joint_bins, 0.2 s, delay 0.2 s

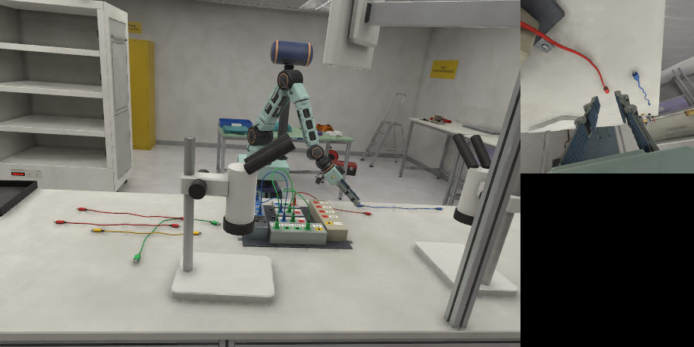R joints -29 28 9 126 121 27 27, 401 421 65, 23 70 -67, -95 31 0, 36. Torso joints 429. Base. Camera 1759 -162 606, -95 10 -31, 8 99 8

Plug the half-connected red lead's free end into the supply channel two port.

123 142 129 113 127 124 128 62 128 128 128 128
